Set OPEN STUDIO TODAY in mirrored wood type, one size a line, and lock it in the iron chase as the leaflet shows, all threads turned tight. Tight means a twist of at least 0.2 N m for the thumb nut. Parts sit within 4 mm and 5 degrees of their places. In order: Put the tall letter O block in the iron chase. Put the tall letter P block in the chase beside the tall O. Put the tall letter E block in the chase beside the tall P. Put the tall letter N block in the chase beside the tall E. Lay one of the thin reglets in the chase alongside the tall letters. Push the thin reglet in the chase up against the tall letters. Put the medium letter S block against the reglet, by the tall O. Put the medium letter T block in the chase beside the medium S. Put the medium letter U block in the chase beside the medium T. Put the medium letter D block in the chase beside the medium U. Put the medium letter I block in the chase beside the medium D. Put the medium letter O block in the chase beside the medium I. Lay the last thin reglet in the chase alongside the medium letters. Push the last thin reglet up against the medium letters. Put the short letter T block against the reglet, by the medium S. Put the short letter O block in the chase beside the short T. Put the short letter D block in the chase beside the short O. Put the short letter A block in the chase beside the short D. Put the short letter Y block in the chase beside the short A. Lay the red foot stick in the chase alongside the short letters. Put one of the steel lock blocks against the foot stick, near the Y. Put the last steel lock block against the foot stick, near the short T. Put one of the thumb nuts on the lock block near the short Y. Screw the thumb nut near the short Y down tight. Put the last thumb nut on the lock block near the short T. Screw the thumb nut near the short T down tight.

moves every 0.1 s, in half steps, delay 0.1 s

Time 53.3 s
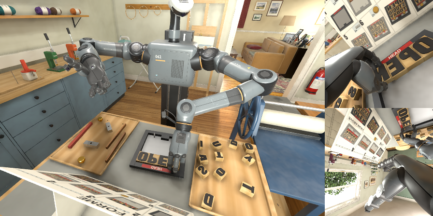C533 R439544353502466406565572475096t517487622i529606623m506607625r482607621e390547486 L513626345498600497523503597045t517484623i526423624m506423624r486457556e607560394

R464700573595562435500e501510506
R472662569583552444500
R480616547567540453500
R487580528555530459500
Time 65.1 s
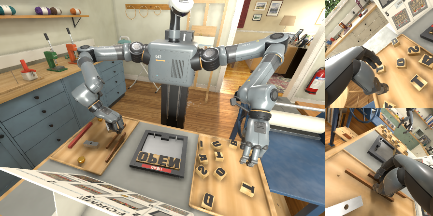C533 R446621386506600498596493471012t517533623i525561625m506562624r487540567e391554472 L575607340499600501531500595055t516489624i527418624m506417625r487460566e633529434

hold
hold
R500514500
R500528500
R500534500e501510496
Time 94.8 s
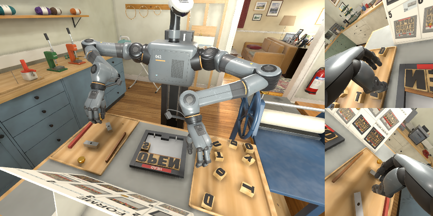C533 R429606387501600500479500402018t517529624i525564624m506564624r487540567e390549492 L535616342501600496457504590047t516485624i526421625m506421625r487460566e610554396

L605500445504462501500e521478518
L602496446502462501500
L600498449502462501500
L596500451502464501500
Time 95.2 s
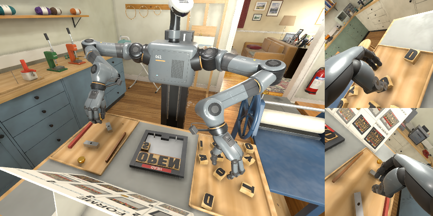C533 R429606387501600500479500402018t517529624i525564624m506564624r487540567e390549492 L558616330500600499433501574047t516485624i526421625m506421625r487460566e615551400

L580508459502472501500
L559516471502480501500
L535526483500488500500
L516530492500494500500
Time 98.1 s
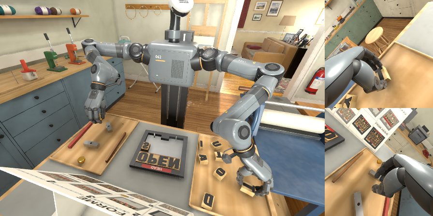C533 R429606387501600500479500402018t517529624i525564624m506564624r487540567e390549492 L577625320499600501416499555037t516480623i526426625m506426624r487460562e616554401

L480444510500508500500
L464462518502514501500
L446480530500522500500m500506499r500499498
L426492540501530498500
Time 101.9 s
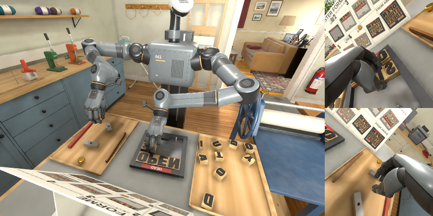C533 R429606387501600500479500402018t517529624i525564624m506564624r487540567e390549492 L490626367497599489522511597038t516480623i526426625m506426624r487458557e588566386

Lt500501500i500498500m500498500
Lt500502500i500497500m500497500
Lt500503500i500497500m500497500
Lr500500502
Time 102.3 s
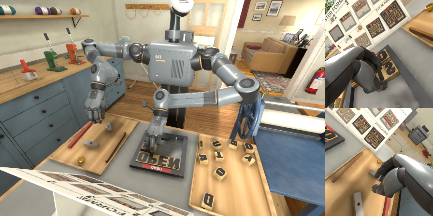C533 R429606387501600500479500402018t517529624i525564624m506564624r487540567e390549492 L490626367497599489522511597042t516482624i526424625m506424625r487458557e588566386

Lr500501505
L500490500r500502506
L500474500r500501506
L508462496500504500500r500500505
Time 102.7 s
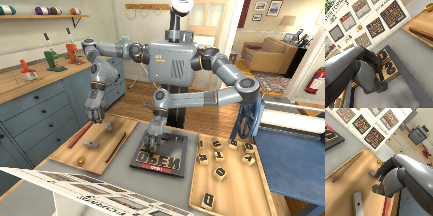C533 R429606387501600500479500402018t517529624i525564624m506564624r487540567e390549492 L490625367497599489522511597046t516485624i526422625m506422625r487459561e588566386

L520456490500508500500r500500503
L535460479501516498500r500500502
L553478469503524500500e573456526
L572494456504532498500
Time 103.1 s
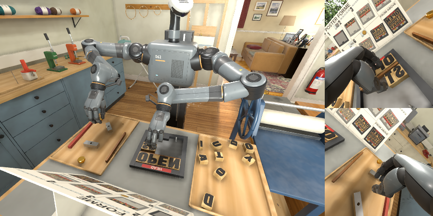C533 R428606388501600500479500402018t517529624i525564624m506564624r487540567e390549492 L494617365497599489529511595046t516485624i526422625m506422625r487460566e594560388

L592500446504540498500
L605500448506544499500
L614500462507546498500
L615498485505546496500
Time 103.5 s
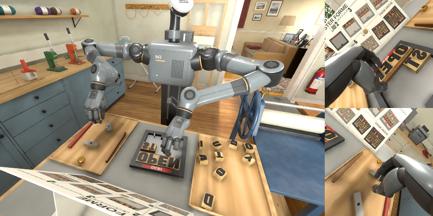C533 R429606387501600500479500402018t517529624i525564624m506564624r487540567e390549492 L512616355495600494554508584046t516485624i526422625m506422625r487460567e615550400

L614498510505544496500
L612498530502542497500
L609500548504538495500
L606500555504534495500
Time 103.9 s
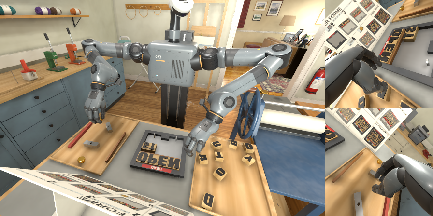C533 R429606387501600500479500402018t517529624i525564624m506564624r487540567e390549492 L537616356496600498578505562047t516485624i526422625m506422625r487460567e628537419

L600500556504534495500
L586504551504532495500
L566512541505526496500
L546522529505518496500
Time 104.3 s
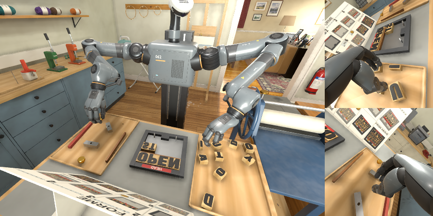C533 R429606388501600500479500402018t517529624i525564624m506564624r487540567e390549492 L558616367498600498591503541047t516485624i526422625m506422625r487460567e634529437

L525532516504510498500
L511530508
hold
L502504501501502498500
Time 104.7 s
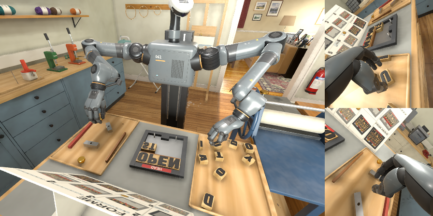C533 R429606387501600500479500402018t517529624i525564624m506564624r487540567e390549492 L565621371498600500594502534047t516485624i526422625m506422625r487460567e634529439

hold
hold
L500508500
L500518500
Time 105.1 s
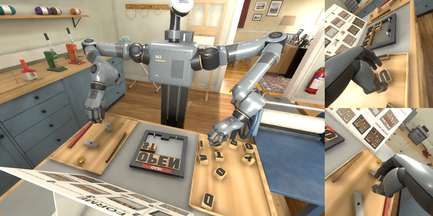C533 R429606388501600500479500402018t517529624i525564624m506564624r487540567e390549492 L565622371499600500595501533047t516485624i526422625m506422625r487460567e634529439

L499524502
L499520502
L500512500
L500504500
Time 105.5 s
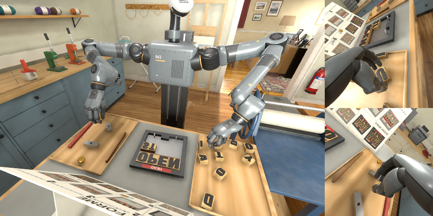C533 R429606387501600500479500402018t517529624i525564624m506564624r487540567e390549492 L565626371499600501594501533047t516485624i526422625m506422625r487460567e634530436

hold
hold
Lt501495500i500505500m500505500
hold
Lt500495500i500505500m500505500
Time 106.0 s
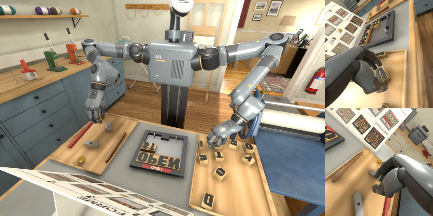C533 R429606388501600500479500402018t517529624i525564624m506564624r487540567e390549492 L565627371499600501594501533046t516485624i526422625m506422625r487460567e634530436

Lt500501500i500499500m500502500
Lt500496499i500502499m500502499
Lt501490498i500504499m500504498r500500497
Lt501486497i500506499m500505498
Lt501487498r500500497
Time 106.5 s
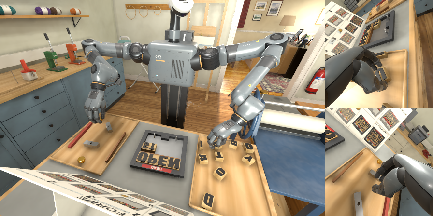C533 R429606387501600500479500402018t517529624i525564624m506564624r487540567e390549492 L565627371499600501594501533038t517481623i526426624m506426624r487460566e634530436

L500490500i499507499m500506499r500500497
L500474500r500500497
L497456500500502500500r500500497
L492442501500506500500
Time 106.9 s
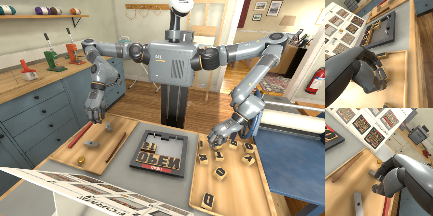C533 R429606387501600500479500402018t517529624i525564624m506564624r487540567e390549492 L565624371499600500594501533037t517480623i526426624m506426624r487459562e634529437

L478446499500520500500r500499497
L461466496501538498500
L439484492503556500500
L418494490502574501500r500499498
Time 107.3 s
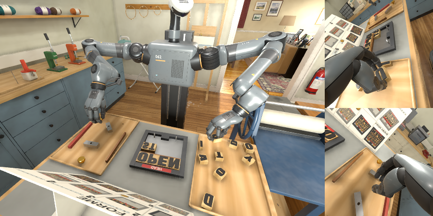C533 R429606388500600500479500402018t517529624i525564624m506564624r487540567e390549492 L560614371499600500598501518037t517480623i526426624m506427624r487459558e634529437

L404498489500586500500e444520374
L398500490500590500500e423520369
L397498491500594500500e405526373
L399500493500592500500e393532386
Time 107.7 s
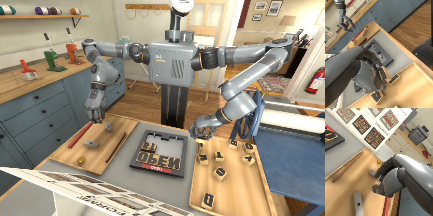C533 R429606387500600500479500402018t517529624i525564624m506564624r487540567e390549492 L541613369500600501591501458037t517480623i526426624m506427624r486458556e623533411

L397498491500592500500e377532400
L397500491500592500500e366532416
L400500494500590500500e357526435
L402500495500588500500e351522453
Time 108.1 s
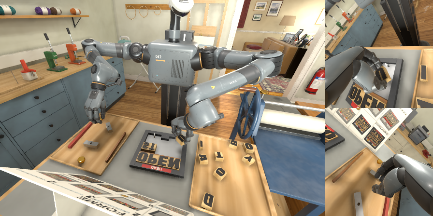C533 R429606387500600500479500402018t517529624i525564624m506564624r487540567e390549492 L520613367500600501543501410037t517480623i526426624m506427624r486458556e597540389

L415504494498576499500
L432514495497562500500
L457526498499542502500
L478536499500522500500
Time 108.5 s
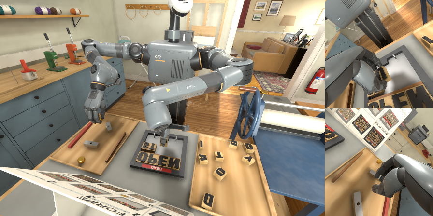C533 R428606388501600500479500402018t517529624i525564624m506564624r487540567e390549492 L501614365500600501487501401037t517480623i526426624m506427624r486458556e569545382

L494530498
L500514500
L502502501497500500500
hold
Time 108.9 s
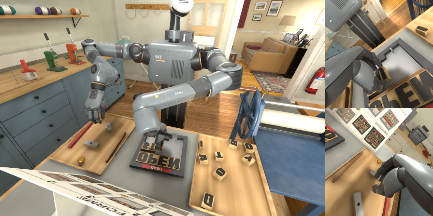C533 R429606387501600500479500402018t517529624i525564624m506564624r487540567e390549492 L499620365500600502477501403037t517480623i526426624m506427624r486458556e563549382

L500500500
L500506500497500500500
L502514504490500503500
L502520507485500504500e518492499
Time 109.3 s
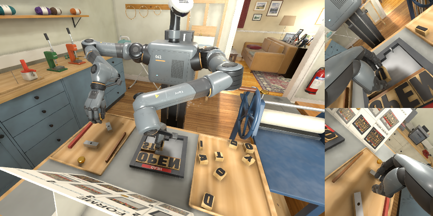C533 R429606387501600500479500402018t517529624i525564624m506564624r487540567e390549492 L499620365500600500477500403037t517480623i526426624m506427624r486458556e563549382

L502522507485500504500e516492499
L499518504488500503500
L498516503
L497512500497502500500
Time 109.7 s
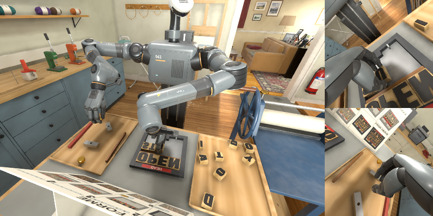C533 R429606388500600500479500402018t517529624i525564624m506564624r487540567e390549492 L499624366498600490477490403037t517480623i526426624m506427624r486458556e567548382

hold
hold
hold
Lt500494499i500503499m500503499
Lt501500500i500501500m500501500
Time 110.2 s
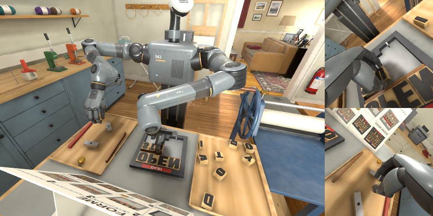C533 R429606388501600500479500402018t517529624i525564624m506564624r487540567e390549492 L498626366497599488476488404037t517480623i526427624m506427624r486458556e567549382

L500498500t500501500i500499500m500499500
Lt500501500i500498500m500498500
Lt500501500i500497500m500497500
Lt500502500i500497500m500497500
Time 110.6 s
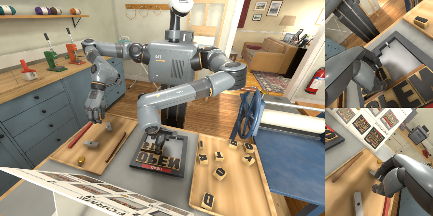C533 R429606387501600500479500402018t517529624i525564624m506564624r487540567e390549492 L498626366497599488476488404041t517482623i526425624m506425625r486458556e567549382

Lr500500501
Lt500502500m500498500r500501505
L500492500r500501505
L500476500r500501505
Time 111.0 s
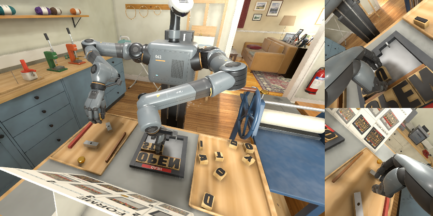C533 R429606387501600500479500402018t517529624i525564624m506564624r487540567e390549492 L498626366497599488476488404045t517484623i526422624m506422625r487458558e567549382

L502460497499494502500r500501505
L509452492496482502500r500501505
L517460480490468500500e532466504
L523476469486452499500
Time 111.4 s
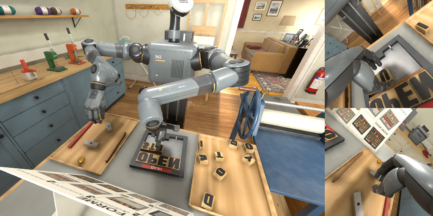C533 R428606387501600500479500402018t517529624i525564624m506564624r487540567e390549492 L499620365497599487479487403046t517485623i526422624m506421625r487460564e570545382

L530490460483436500500
L536496452484422498500
L540496442485414497500e549482511
L541498438489410495500e541482512
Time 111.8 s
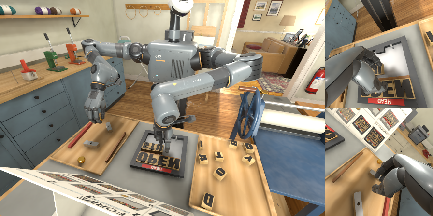C533 R428606388501600500479500402018t517529624i525564624m506564624r487540567e390549492 L504615358505597477519476405047t517485623i526422624m506421625r487460566e580541383

L541498438495408496500e536486512
L542498436498408499500e533488512
L543498435499410502500e532492511
L545500436500410503500e529492511
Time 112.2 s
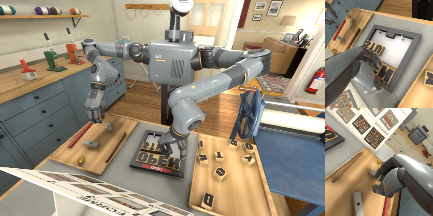C533 R429606387501600500479500402018t517529624i525564624m506564624r487540567e390549492 L515615343526595483578470445047t517485623i526422624m506421625r487460566e587537386

L546500434501408506500e529492511
L545498436498408509500e531492513
L546500437497410510500e533488516
L547502440494412515500e534486518
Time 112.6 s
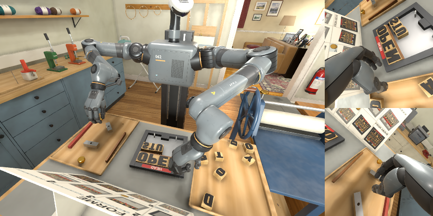C533 R429606387501600500479500402018t517529624i525564624m506564624r487540567e390549492 L524615329527596503596473507047t517485623i526422624m506421625r487460566e594536388

L547502440489412519500e536482522
L547504443485414521500
L540508452481424519500
L532514464481438516500
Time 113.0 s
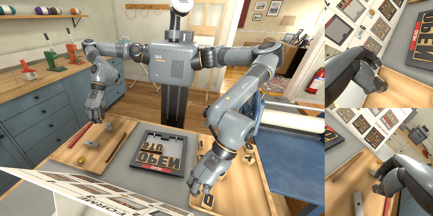C533 R429606387501600500479500402018t517529624i525564624m506564624r487540567e390549492 L534616317510599510573486567047t517485623i526422624m506421625r487460566e601533393

L519522477486458512500
L508532489491478506500
L504532495
L501516498497498500500
